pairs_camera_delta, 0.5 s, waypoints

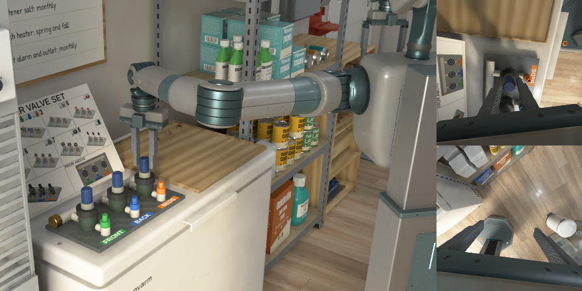R 581 -315 2124, -3 92 39, 97 -6 22, 128. L -211 48 1705, -4 92 40, 95 16 -28, 38. Base. Camera 1691, 4 -92 -40

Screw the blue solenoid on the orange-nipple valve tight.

R: position x=+0 y=+0 z=+0 rotation rx=+0.0 ry=+0.0 rz=+0.1 | L: position x=+0 y=+0 z=+0 rotation rx=+2.4 ry=-61.7 rz=-26.7 | base forward=+0 left=+0 turn_left=+0.0
